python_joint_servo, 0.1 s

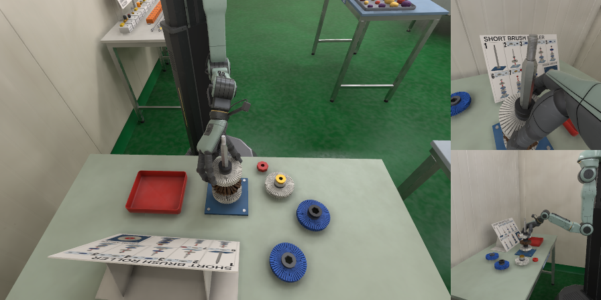R joints 30 -8 124 -15 -72 62, 488 -262 172, 49 6 -87, 12 -99 0, 101, tips 20 -5 150, 31 116 150, 8 116 150, -13 49 72. Torso joints 662. Base. Camera 867 -500 783, -55 36 -75, 58 81 -4
arm.servo_j([0.532, -0.138, 2.157, -0.255, -1.252, 1.081])
arm.gripper.move(0.101)
arm.move_thumb(0.020, -0.005, 0.150)
arm.move_index(0.031, 0.116, 0.150)
arm.move_middle(0.008, 0.116, 0.150)
arm.move_ring(-0.013, 0.049, 0.072)
torso.move(0.662)
base.move(0.000, 0.000, 0.000)

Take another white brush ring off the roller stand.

arm.servo_j([0.533, -0.103, 2.230, -0.246, -1.358, 1.053])
arm.gripper.move(0.087)
arm.move_thumb(0.021, 0.035, 0.152)
arm.move_index(0.030, 0.094, 0.151)
arm.move_middle(0.007, 0.094, 0.149)
arm.move_ring(-0.013, 0.050, 0.070)
